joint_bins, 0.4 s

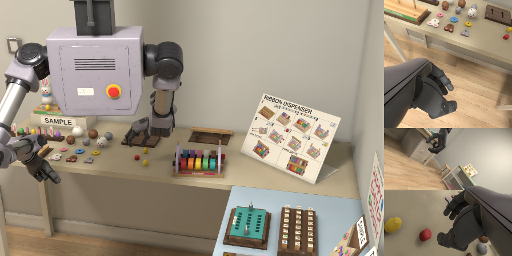R joints 23 -6 71 46 -96 -102, 493 -63 877, 11 27 -96, -29 93 23, 36, tips 15 21 124, 23 72 125, 5 72 125, -11 40 66, -27 38 59. L joints -52 19 131 30 -50 42, 170 230 882, -14 -65 -75, -86 -30 42, 20, tips 15 -29 124, 22 -65 126, 5 -64 125, -11 -40 66, -27 -38 59. Torso joints 578. Base. Camera -1550 -241 1849, 92 -4 -40, -4 -100 0

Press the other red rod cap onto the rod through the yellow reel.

119 119 135 100 130 71 97 128 128 128 128 128 128 128 128 128 128 128 128 128 128 128 128 128 128 128 128 128 53 128 128 128 128 128 128 128 128 128 128 128 128 128 128 128 128 128 128 128
